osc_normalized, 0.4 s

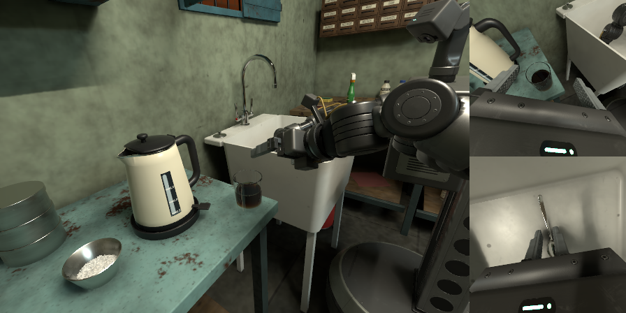R 574 110 35, 13 28 -95, 99 1 13, 22. L 333 497 431, 83 -25 -50, -46 -80 -38, 110. Camera 97 929 651, 59 -70 -40, -78 -62 -8

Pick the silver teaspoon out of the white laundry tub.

[0.008, 0.001, -0.059, 0.000, 0.000, 0.000, 0.61, 0.000, 0.000, 0.000, 0.000, 0.000, 0.000, -1.00]
